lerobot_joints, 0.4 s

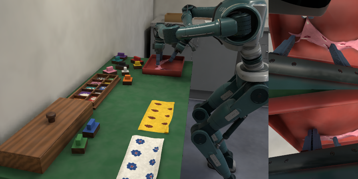R joints 87 36 -110 132 -136 77 -83, 381 -91 24, 47 8 -88, -15 99 1, 2. L joints 78 2 -90 76 79 -87 -106, 451 -65 19, 0 0 -100, 1 100 0, 93. Torso joints 312. Base. Camera 218 1477 490, 23 -89 -40, -97 -25 0
{"right_j1.pos": 87.2, "right_j2.pos": 36.1, "right_j3.pos": -110.3, "right_j4.pos": 132.4, "right_j5.pos": -135.8, "right_j6.pos": 76.9, "right_j7.pos": -82.6, "right_grip.pos": 2, "left_j1.pos": 78.5, "left_j2.pos": 1.6, "left_j3.pos": -89.7, "left_j4.pos": 75.7, "left_j5.pos": 79.1, "left_j6.pos": -87.3, "left_j7.pos": -106.4, "left_grip.pos": 85, "t1.pos": 311.6, "forward.pos": 0.0, "left.pos": 0.0, "turn_left.pos": 0.0}

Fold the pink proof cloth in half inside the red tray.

{"right_j1.pos": 89.2, "right_j2.pos": 38.2, "right_j3.pos": -109.9, "right_j4.pos": 132.4, "right_j5.pos": -127.1, "right_j6.pos": 73.9, "right_j7.pos": -90.5, "right_grip.pos": 0, "left_j1.pos": 76.8, "left_j2.pos": 2.0, "left_j3.pos": -90.6, "left_j4.pos": 75.1, "left_j5.pos": 78.2, "left_j6.pos": -85.6, "left_j7.pos": -106.9, "left_grip.pos": 85, "t1.pos": 310.4, "forward.pos": -0.1, "left.pos": 0.0, "turn_left.pos": 0.0}
